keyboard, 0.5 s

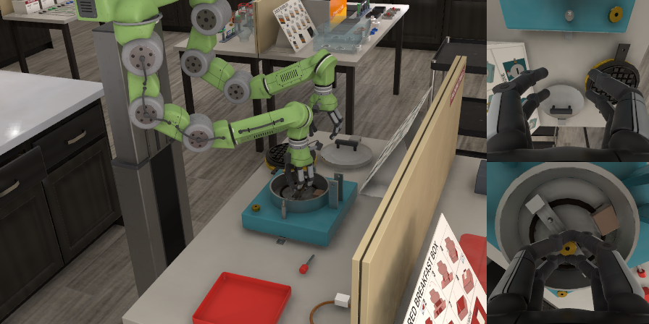R 115 980 1621, 0 100 0, 52 0 -85, 0, tips 19 0 142, 18 8 148, -18 0 143, -18 -6 146. L 217 891 1827, 0 100 0, -90 0 44, 58, tips 18 37 147, 18 -36 146, -18 -36 146, -18 37 147. Base. Camera 1092, -3 48 88, 100 7 0

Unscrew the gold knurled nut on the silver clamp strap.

R> r1 s1 e37 z14 thumb 0 -14 4 index 0 21 8 middle 0 22 7 ring 0 -21 7
